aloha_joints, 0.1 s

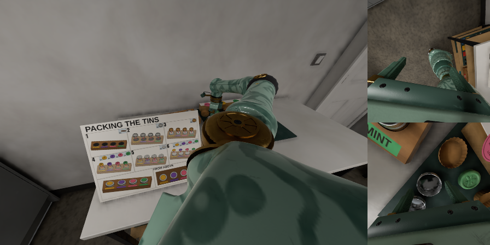R joints 92 110 -112 65 125 -81 -25, 132 -765 53, 1 0 -100, -1 -100 0, 79. L joints 163 59 -138 119 158 -109 81, 360 309 329, 0 0 -100, 0 -100 0, 110. Torso joints 368. Base. Head -70 39. Camera 85 -81 536, 27 -73 -63, -94 -34 0
[2.853, 1.032, -2.404, 2.077, 2.754, -1.902, 1.413, 1.00, 1.610, 1.923, -1.947, 1.127, 2.190, -1.407, -0.433, 0.72, 0.368, 0.000, 0.000, 0.000, -1.220, 0.681]

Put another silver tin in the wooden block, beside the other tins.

[2.854, 1.033, -2.404, 2.077, 2.754, -1.903, 1.413, 1.00, 1.628, 1.900, -2.021, 1.098, 2.202, -1.346, -0.473, 0.72, 0.368, 0.000, 0.000, 0.000, -1.218, 0.681]
